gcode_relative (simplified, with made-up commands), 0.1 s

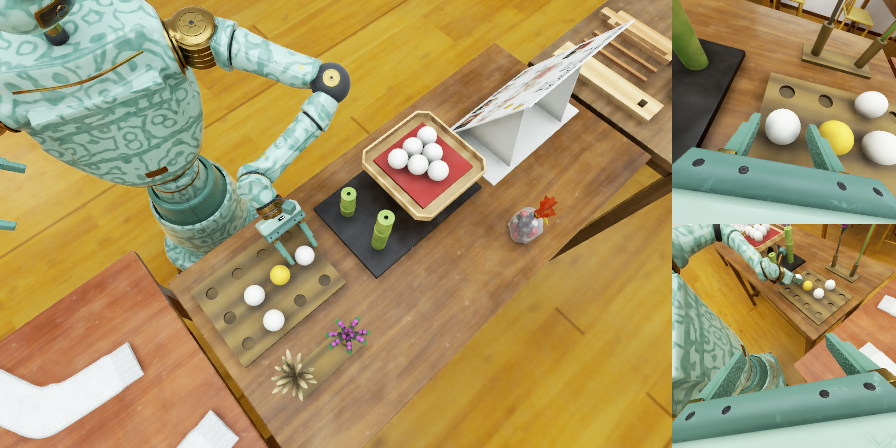R 311 -180 329, 20 71 -68, 97 -25 2, 110. L 533 271 36, 75 20 -64, 27 -96 1, 63. Base. Camera 847 219 945, -35 16 -92, 43 90 0

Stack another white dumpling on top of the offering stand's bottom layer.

T2 G91 G1 X2.7 Y0.7 Z-3.9
